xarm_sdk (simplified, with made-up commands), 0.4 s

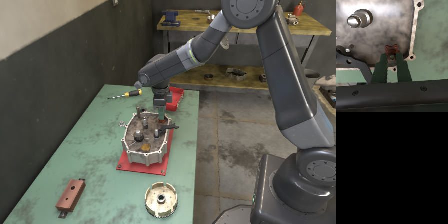R 589 -94 122, 0 0 -100, 36 -93 0, 14. Camera 278 477 676, 34 -69 -64, -90 -43 -1
arm.set_servo_cartesian([588.8, -93.8, 122.1, 179.9, 0.2, 21.3])
arm.set_gripper_position(108)

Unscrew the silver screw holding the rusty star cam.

arm.set_servo_cartesian([589.6, -94.1, 122.5, 179.9, 0.3, 6.4])
